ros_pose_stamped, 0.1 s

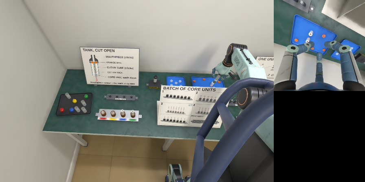R 611 -111 174, -1 1 -100, 11 99 0, 33, tips 0 -25 147, 22 12 147, -21 12 147. Base. Camera -34 390 996, 54 4 -84, 5 -100 -2
pose: {position: {x: 0.6107, y: -0.1106, z: 0.1739}, orientation: {x: -0.055, y: -0.998, z: -0.002, w: 0.003}}
gripper: {position: 0.0333}
thumb: {thumb_x: 0.0000, thumb_y: -0.0248, thumb_z: 0.1467}
index: {index_x: 0.0215, index_y: 0.0123, index_z: 0.1468}
middle: {middle_x: -0.0211, middle_y: 0.0121, middle_z: 0.1470}
base: {forward: 0.0000, left: 0.0000, turn_left: 0.000}

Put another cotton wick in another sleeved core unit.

pose: {position: {x: 0.6226, y: -0.1386, z: 0.1299}, orientation: {x: -0.042, y: -0.999, z: -0.002, w: 0.003}}
thumb: {thumb_x: 0.0000, thumb_y: -0.0251, thumb_z: 0.1466}
index: {index_x: 0.0221, index_y: 0.0124, index_z: 0.1468}
